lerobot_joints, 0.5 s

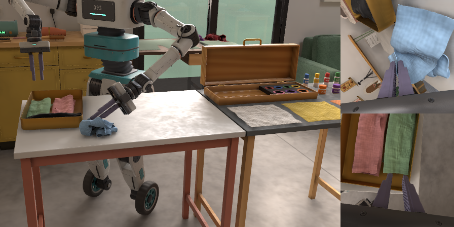R joints 109 37 -121 111 -89 52 32, 469 -109 123, 19 21 -96, 65 -76 -4, 24. L joints 63 66 -99 88 -74 -10 43, 623 340 61, 84 -33 -42, -23 49 -84, 6. Torso joints 387. Base. Camera 1747 1252 618, -83 -43 -35, -47 88 3
{"right_j1.pos": 109.1, "right_j2.pos": 36.7, "right_j3.pos": -121.0, "right_j4.pos": 110.5, "right_j5.pos": -88.6, "right_j6.pos": 51.9, "right_j7.pos": 31.6, "right_grip.pos": 19, "left_j1.pos": 62.8, "left_j2.pos": 66.1, "left_j3.pos": -99.2, "left_j4.pos": 88.1, "left_j5.pos": -74.2, "left_j6.pos": -10.2, "left_j7.pos": 43.0, "left_grip.pos": 5, "t1.pos": 386.6, "forward.pos": 0.0, "left.pos": 0.0, "turn_left.pos": 0.0}

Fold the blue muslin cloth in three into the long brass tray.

{"right_j1.pos": 109.1, "right_j2.pos": 36.7, "right_j3.pos": -121.0, "right_j4.pos": 110.5, "right_j5.pos": -88.6, "right_j6.pos": 51.9, "right_j7.pos": 31.6, "right_grip.pos": 19, "left_j1.pos": 61.7, "left_j2.pos": 66.0, "left_j3.pos": -98.1, "left_j4.pos": 87.3, "left_j5.pos": -77.5, "left_j6.pos": -10.0, "left_j7.pos": 46.0, "left_grip.pos": 1, "t1.pos": 386.6, "forward.pos": 0.0, "left.pos": 0.0, "turn_left.pos": 0.0}
